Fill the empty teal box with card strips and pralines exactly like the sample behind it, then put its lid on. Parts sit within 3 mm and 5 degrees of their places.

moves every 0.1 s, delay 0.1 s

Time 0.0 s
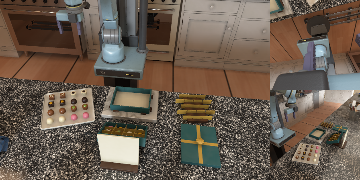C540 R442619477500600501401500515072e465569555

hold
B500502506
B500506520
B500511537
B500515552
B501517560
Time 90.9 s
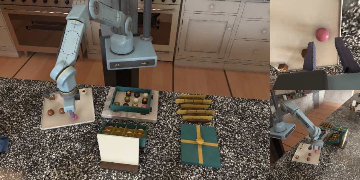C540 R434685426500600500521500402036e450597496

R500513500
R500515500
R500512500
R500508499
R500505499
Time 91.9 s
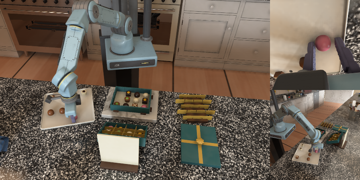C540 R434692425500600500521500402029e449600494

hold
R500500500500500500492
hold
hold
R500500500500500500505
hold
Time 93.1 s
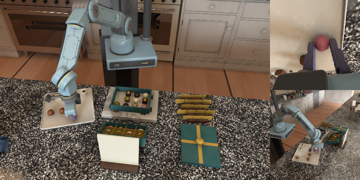C540 R435688425500600500520500402026e450598496

R522467514500506500500
R532473520500508500500
R537483524501508500500
R540492526501507500500
R541497526500507500500
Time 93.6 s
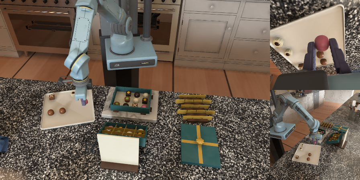C540 R449676435500600500509500400026e458584503

R541500527500508500500
R540500526500507500500
R541500526500507500500
R541501526501507500500
R538503525501507500500
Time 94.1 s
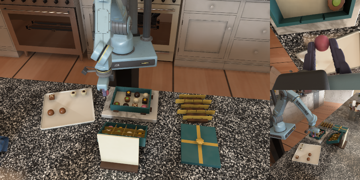C540 R472676449499600500494500400026e471573511

R533505522500506500500
R524507516500504499500
R514506509500503499500
R505504503
R502501501
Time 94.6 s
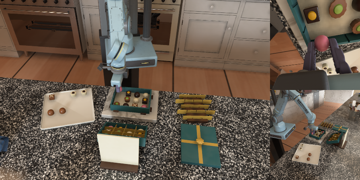C540 R485679458500600500486500401026e479569515

hold
hold
R500503499
R501506498
R501508498
R500509500
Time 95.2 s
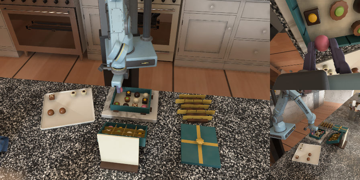C540 R486680457500600501486501401026e480571513

R499512500
R500514500
R500511500
R500507501e505503497
R500504501e505502498
